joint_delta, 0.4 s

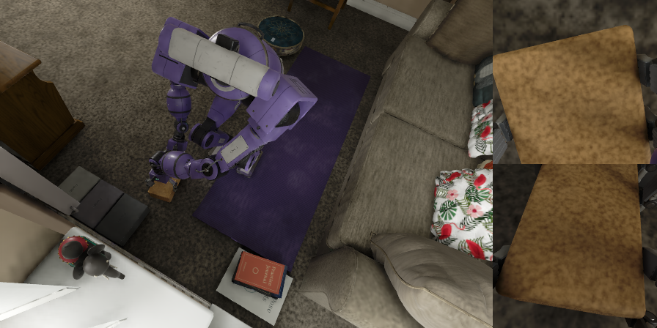R joints 6 35 -24 88 -98 -16 -56, 304 -258 75, 68 15 -72, 22 -98 0, 120. L joints 85 -4 -88 47 29 -65 -75, 428 -230 77, 16 4 -99, 22 -98 -1, 119. Torso joints 9. Camera 764 274 1446, -45 -12 -88, -47 87 13

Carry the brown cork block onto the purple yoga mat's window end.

R510507489576712565206486 L480665525749473398629487
